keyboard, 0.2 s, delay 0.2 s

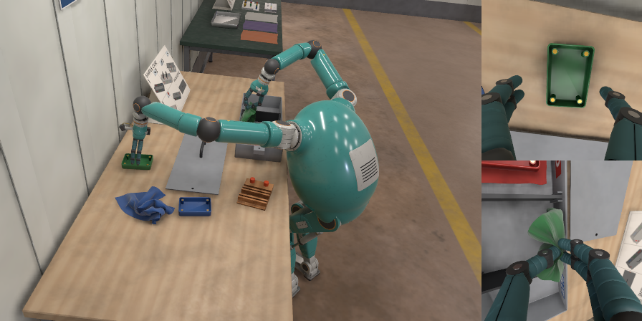R 119 942 1784, -38 93 2, -93 -38 4, 0, tips 0 -10 145, 12 3 146, -12 3 147. L -360 1013 1419, -13 99 0, -4 0 100, 114, tips 0 66 146, 12 -65 147, -12 -65 147. Base. Camera 1087, 5 58 81, 100 -8 0

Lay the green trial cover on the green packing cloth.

R> d11 f5 l1 L> a1 f4 w3 l1
